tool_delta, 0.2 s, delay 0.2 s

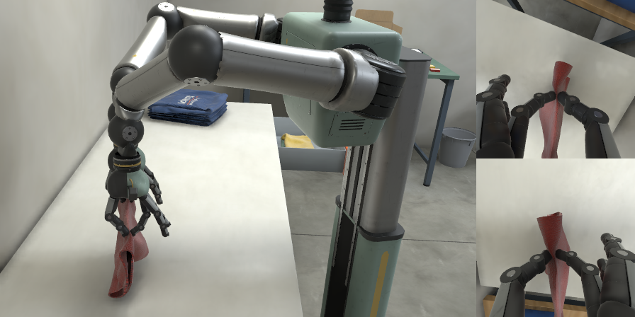R -256 630 1125, -1 100 7, 97 0 22, 3, tips 0 -14 143, 23 78 145, 0 6 146, -23 77 145. L -219 623 959, 3 99 -16, -97 -1 -24, 0, tips 0 12 143, 23 -78 145, 0 -6 145, -23 -87 142. Base. Camera 1625, 2 41 91, 100 -5 0

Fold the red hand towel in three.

R498521528500498500497t500524488i500500500m500463473r500501500 L494481530500495500499t500477488i500500500m500534476r500498499
